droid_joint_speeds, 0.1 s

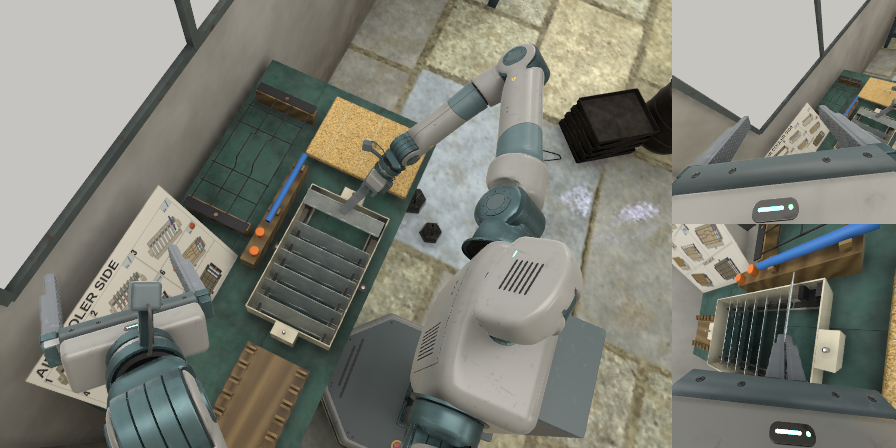R joints 40 83 -87 125 -119 15 56, 414 -313 95, 38 56 -73, -3 -79 -62, 1. L joints -11 139 49 94 -42 56 -10, 576 197 848, 66 -44 -61, -69 -68 -25, 128. Torso joints 922. Base. Camera 308 267 1460, 8 -36 -93, -92 -39 7

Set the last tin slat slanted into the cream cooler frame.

[-0.25, -0.16, 0.10, -0.13, -0.40, -0.06, 0.29, 1.00, 0.00, 0.00, 0.00, 0.00, 0.00, 0.00, 0.00, 0.00, 0.000, 0.000, 0.000, 0.00]
